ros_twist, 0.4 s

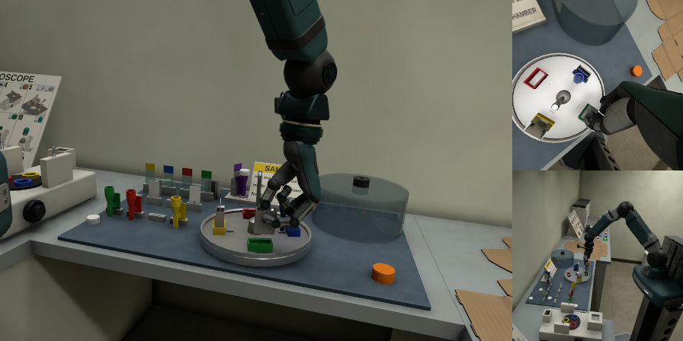R 369 -361 86, 3 65 -76, -11 -76 -64, 0, tips 17 47 118, 20 42 64, 4 47 119. Base. Camera -186 -270 313, 96 -12 -26, -10 -99 7

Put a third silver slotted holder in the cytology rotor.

twist: {linear: {x: 0.002, y: 0.006, z: -0.036}, angular: {x: 0.01, y: 0.01, z: 0.05}}
gripper: {position: 0.000}
thumb: {thumb_x: 0.000, thumb_y: 0.000, thumb_z: 0.000}
index: {index_x: 0.000, index_y: 0.000, index_z: 0.000}
middle: {middle_x: 0.000, middle_y: 0.000, middle_z: 0.000}
cmd_vel: {linear: {x: 0.000, y: 0.000}, angular: {z: 0.000}}
